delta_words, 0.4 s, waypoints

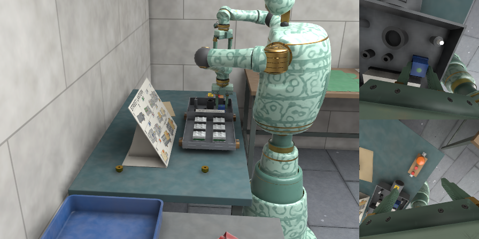R 254 483 2206, -1 100 0, 77 1 64, 110. L 224 710 1869, 0 100 0, 100 0 -9, 37. Base. Camera 792, 0 39 92, 100 0 0

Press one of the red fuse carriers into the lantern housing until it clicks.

R right 0 L up 6 tipnear 1 open 12 B500500500
